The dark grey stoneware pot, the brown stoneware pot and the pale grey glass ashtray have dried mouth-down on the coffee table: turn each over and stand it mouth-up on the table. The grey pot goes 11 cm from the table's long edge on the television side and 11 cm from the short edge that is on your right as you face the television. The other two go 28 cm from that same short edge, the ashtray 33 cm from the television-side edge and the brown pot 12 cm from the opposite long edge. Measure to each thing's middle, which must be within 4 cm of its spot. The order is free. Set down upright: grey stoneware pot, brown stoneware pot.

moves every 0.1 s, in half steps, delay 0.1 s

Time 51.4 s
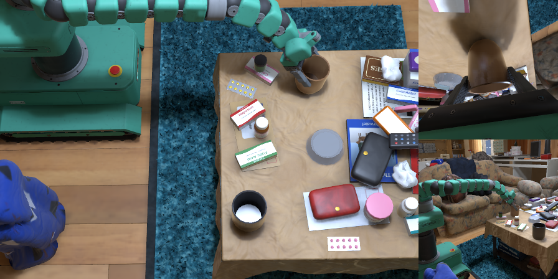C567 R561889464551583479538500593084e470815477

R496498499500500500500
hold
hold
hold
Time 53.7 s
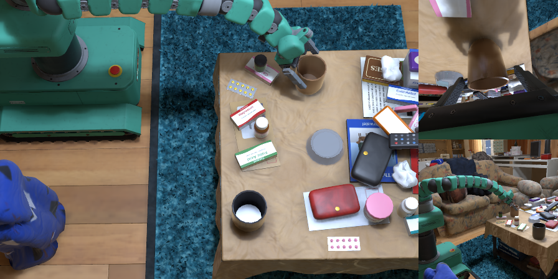C567 R559886465557579477537500593110e467810479

R491468492493502483500e495448550
R492462488491502480500e495456552
R492464488493500483500e495466542
R496474489496500489500e496482522
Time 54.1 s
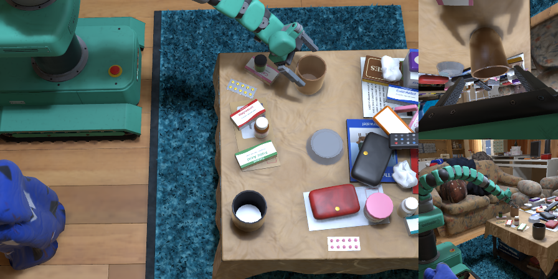C567 R558880463567569473538500593110e466799489

R500484490497500493500e497494508
R498492486497502493500e500502502
R498492486497502493500e498502502
R500492488497502493500e498504500
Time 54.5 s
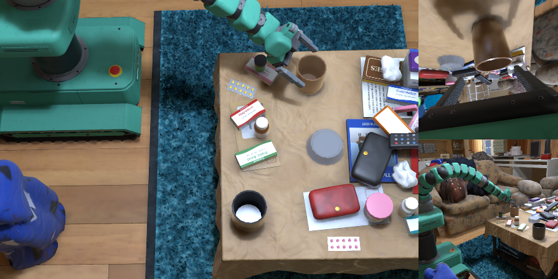C567 R557877460571564471538500592110e465796492

R500490488497502493500e498502500
R500490488497500493500e498502500
R502490478497500493500e500504488
R509490451497502491500e501510462
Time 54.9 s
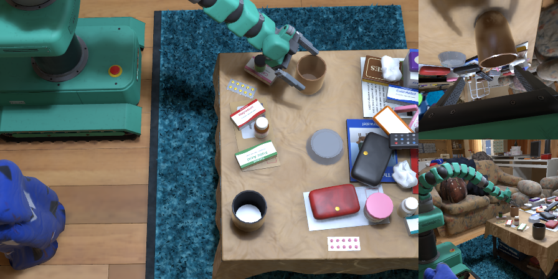C567 R557876458574560469539500592110e464797491

R514492421497504491500e505514436
R514498407500504498500
R513500411501504504500
R510506429503504507500
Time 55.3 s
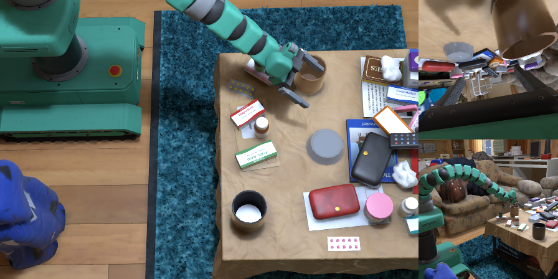C567 R560875444575557467541500591110e466798480

R507514446503504507500
R506514454503502507500
R508522453503504507500
R509534449
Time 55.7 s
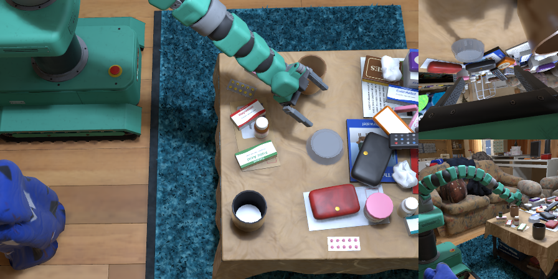C567 R562879429571562467542500591110e471798470

R507546450500506500500
R507542450
R507536459498504498500
R504532466498504498500
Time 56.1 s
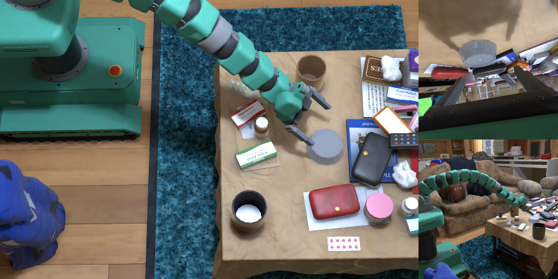C567 R563888419569563465545500589110e475806463

R504518478
R504508487498502498500
R501504492
hold
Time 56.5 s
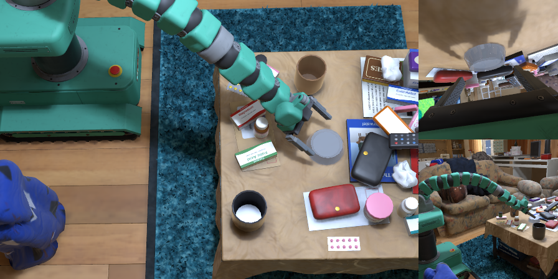C567 R564893414569562463547500588110e476813460

hold
hold
hold
R500498500
R504500501
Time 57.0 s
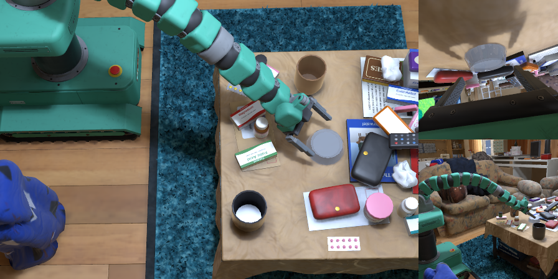C567 R564893414569562463547500588110e476813460

R508506499
R514512498500500498500
R517514497
R513514494500500500500
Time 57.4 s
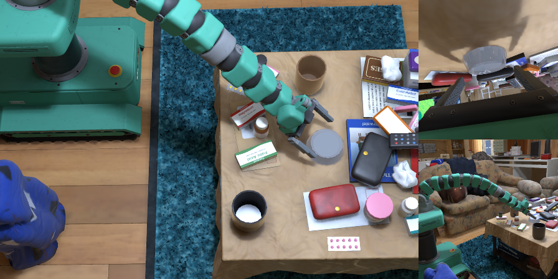C567 R565896414570562463547499588110e477816461

R512512490
R512518488e507550516
R517522493
R514514492
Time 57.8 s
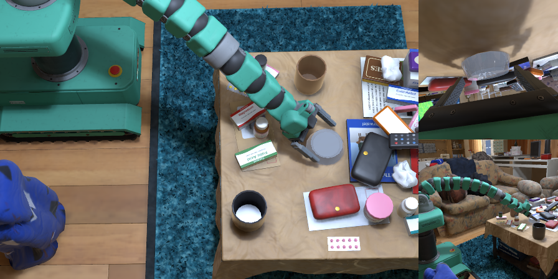C567 R568900412569562464547500588110e479824464

R509510495
R506502499
hold
hold
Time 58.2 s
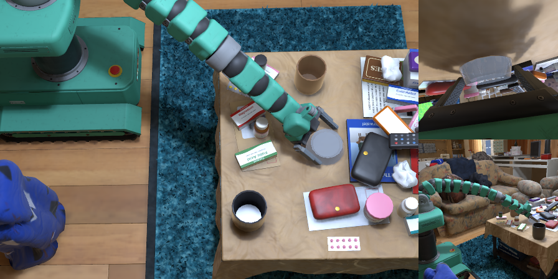C567 R570902411570562463547500588110e480832466

hold
R500496500500500500460
R500496500500500500460
R500496500500500500460
R500498500500500500490
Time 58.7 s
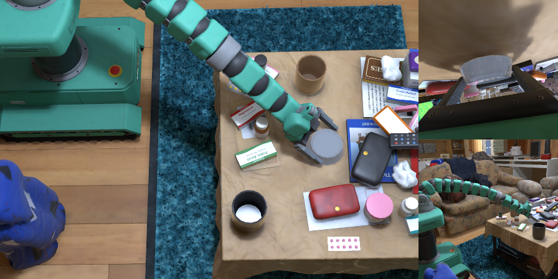C567 R570902411570562463547500588103e480832466

R500498500500500500490
R500498500500500500490
hold
hold
hold
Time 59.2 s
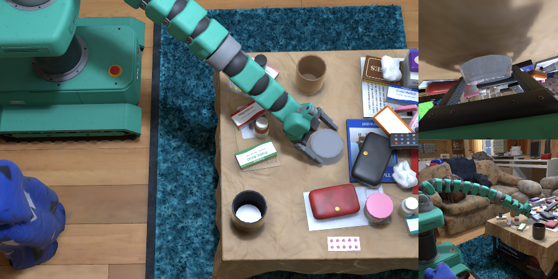C567 R570902411569562463547500588102e480832466

hold
R500494500
R500486500
R498472498498502500500
R499458496494504501490
R501446492487506504490
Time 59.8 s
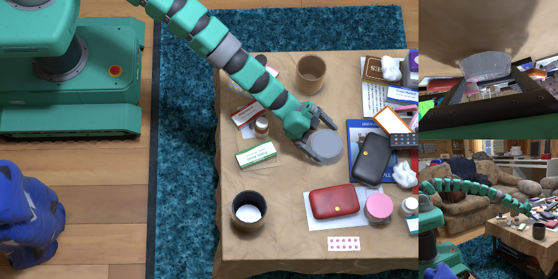C567 R569900411569562462548501588097e480830467

R500438490481506507490
R496440489476504510460e504504547
R496454489478502510460e502508537
R497480495487502506460e502512521
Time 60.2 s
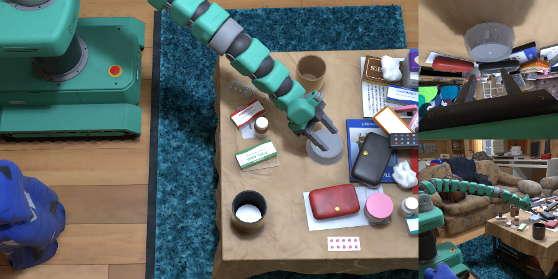C567 R570887409565559451550516585044e481828475

R498496500496502501460
R498496498500502500485
hold
R500496500
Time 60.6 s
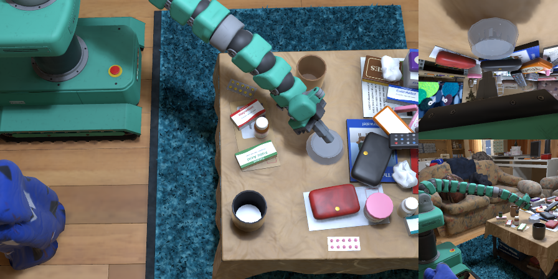C567 R569886409563559449550520584000e482829478

hold
R498498500500500500511
R496502501502500498500e501484492
R495506505507498497539
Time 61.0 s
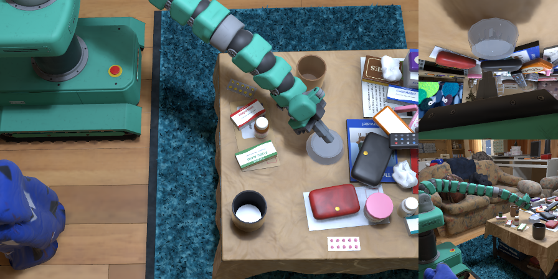C567 R569886409563559449550520584003e482829478

R492508511511496496500
R487518516513496494532
R487512518513496494500
R487512516515496495530
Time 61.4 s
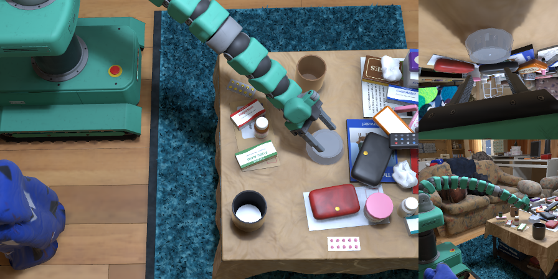C567 R567889411566559454550511586071e481821473

R488506512513496494500
R482510509513496498512
R486508508510496500500
R491504505508498499500
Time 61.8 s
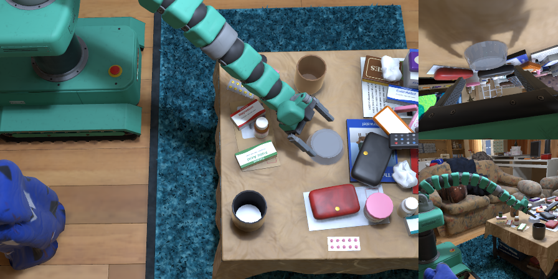C567 R565892414569561460548503588110e479814464

hold
hold
hold
hold
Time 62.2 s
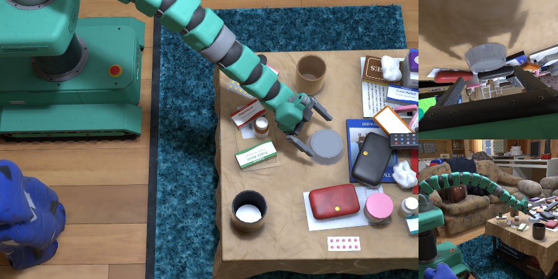C567 R564893414569562462548500588110e477813462

R498498500
hold
R502502500
R507508497
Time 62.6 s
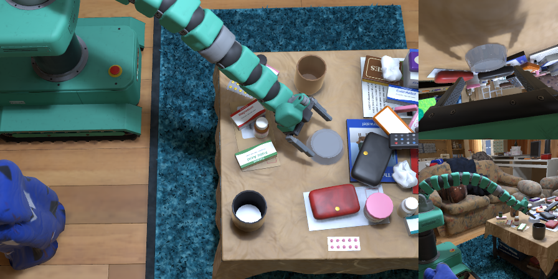C567 R564893414569562462548500588110e477813461

R513516494
R520524489
R526524490
R518526491
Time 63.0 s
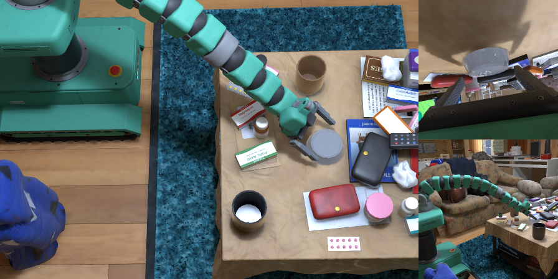C567 R567898412569562463547500588110e479819461

R513516494
R507510497
R504502499
hold
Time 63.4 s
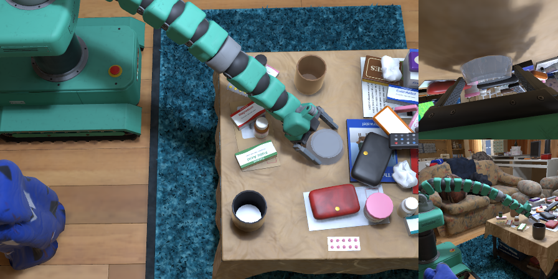C567 R570902411569562463548500588110e480828462

hold
R500496500500500498460
R500496500500500500460
R500496500500500500460
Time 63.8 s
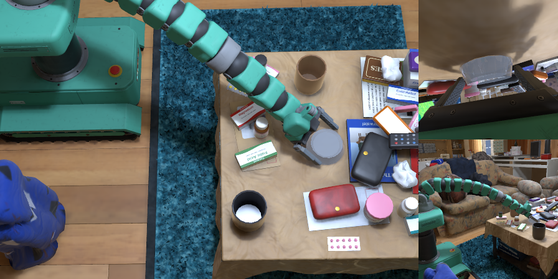C567 R570902411569562463548500588107e480829462

R500496500500500500490
R498496500500500500490
R500496500500500500490
hold
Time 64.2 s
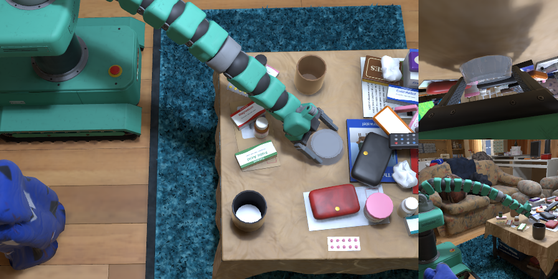C567 R570902411569562463548500588101e480829462

R500498500
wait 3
R500496500
R500494500
R500490500
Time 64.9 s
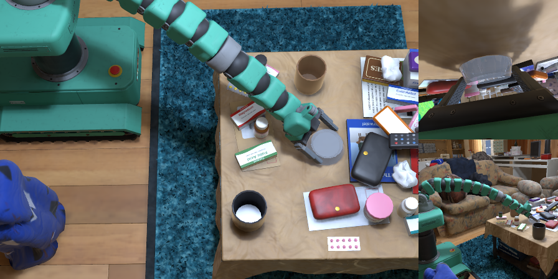C567 R570902411569562462548500588101e480829463

R500484500
R498482500
R498482500500500498490
R500486500500500498490
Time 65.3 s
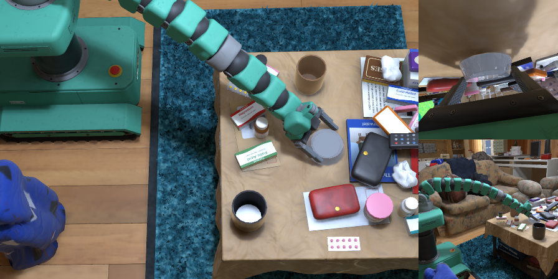C567 R570900411569562463548500588098e480827462

R500488500500500500490
R500490500
hold
hold
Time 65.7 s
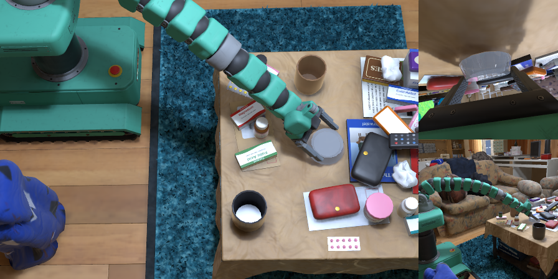C567 R570899411569562463548500588096e480825462

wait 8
R500494502
R498490502498500498500
R498484500496498499500
R498478498494498501500
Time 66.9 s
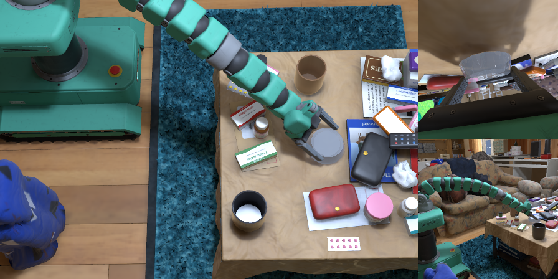C567 R570898411569562462548500588096e480825462

R498472498489496506500
R499466496483496507500
R499460494476494510500
R499460494472494511500
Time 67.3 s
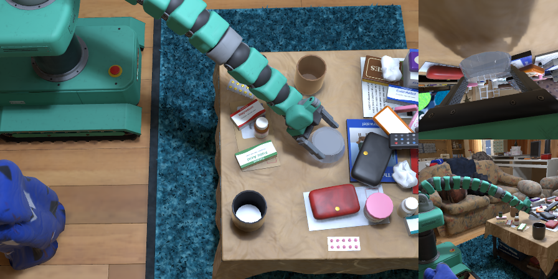C567 R570893411568561459544511589096e481822465

R497458491471494513500
R495460491471496515500
R495464493471494517500
R497470495471490517500
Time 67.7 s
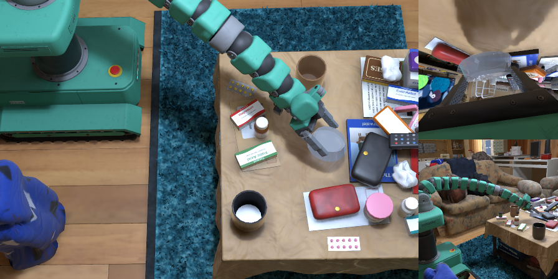C567 R569885409564559450537533587096e482822473

R499478496473486518500
R500482498472482520500
R498488498467474525500
R498494500462466532500
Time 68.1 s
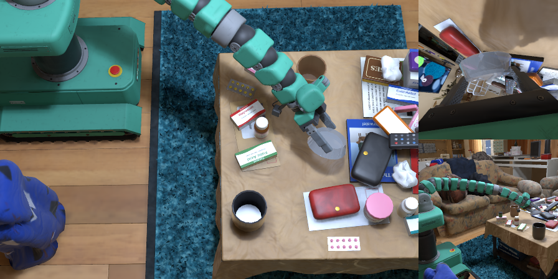C567 R569882408561558445521555581096e483823478

R500492500452456540500
R500492500447450548500
R498496502445446549500
R496498499445446549500
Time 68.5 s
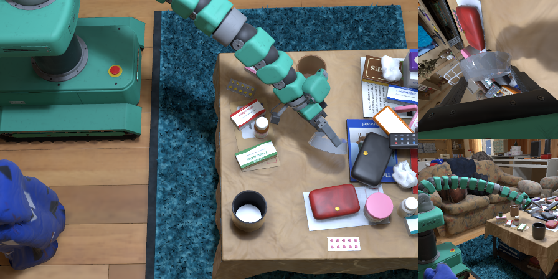C567 R569882408560557445476579556096e483820477

R498494500445446549500
R498492500442446551500
R498494500442446551500
R498494500445448549500
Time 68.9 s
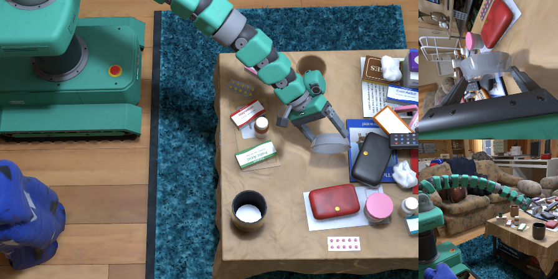C567 R569882408561557445433574504096e483816474

R498494498452454542500
R500496500459460538500
R498502498466470531500
R496506497474478524500
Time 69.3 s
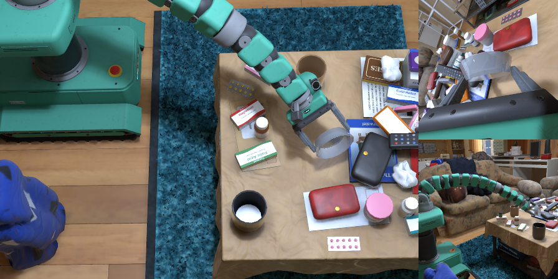C567 R569882408561557445420544459096e483814471

R495514495476486520500
R495524493476490520500
R497534495474494520500
R495536493475496518500
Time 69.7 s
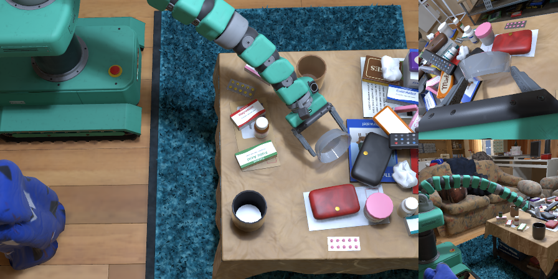C567 R568887407557557441420522445096e484817471

R497530491477498516500
R497526493481498517500
R498520498488498512500
R499506496493498505500
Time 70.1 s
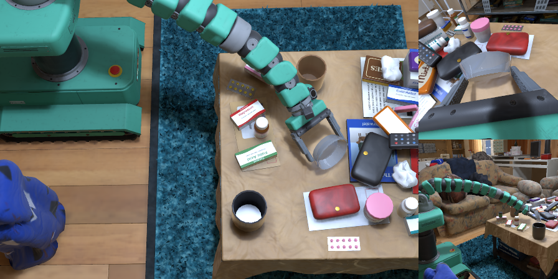C567 R567895406550555434419503441096e486829473

R500502498496500501500
R500500500
hold
hold
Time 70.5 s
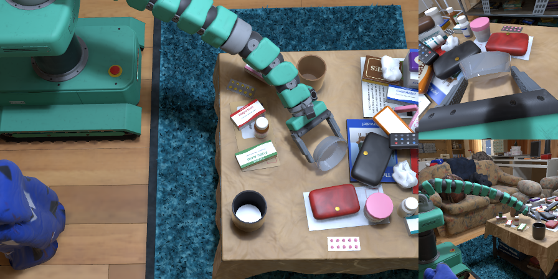C567 R567896405550554432419500441096e486832474

R498496500500500500508
hold
R498496502
R500498502
R499500504500500500500
